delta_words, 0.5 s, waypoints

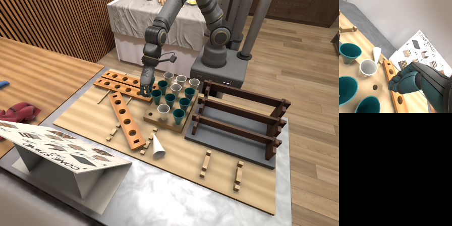R -81 482 504, 0 100 1, -42 1 -91, 0, tips 13 35 105, 18 44 106, 4 46 105. Base. Camera 636, 1 77 64, 100 -1 0

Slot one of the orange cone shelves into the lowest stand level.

R left 30 near 5 cw 9 open 38t500477500i500522499m500521500 B500500500
